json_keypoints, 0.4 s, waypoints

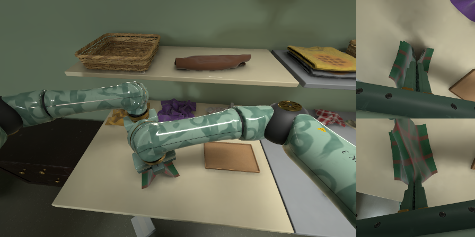R 342 97 953, 17 5 -98, 46 -89 4, 2. L 457 163 953, 3 -4 -100, 45 -89 5, 3. Base. Head 6 46. Camera 136 8 1406, 69 7 -72, 10 -100 0
{"right": {"points": [321.5, 91.5, 1071.5, 337.1, 107.1, 953.1, 347.1, 87.8, 953.8]}, "left": {"points": [453.4, 168.0, 1073.2, 462.4, 152.6, 954.0, 452.0, 173.2, 952.8]}, "base": [0.0, 0.0, 0.000], "head": [0.098, 0.800]}

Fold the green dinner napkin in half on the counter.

{"right": {"points": [326.8, 80.6, 1091.3, 341.1, 96.8, 972.8, 355.0, 79.2, 974.2]}, "left": {"points": [447.8, 182.4, 1091.1, 460.9, 167.4, 972.2, 446.8, 185.8, 970.6]}, "base": [0.2, 0.3, 0.000]}
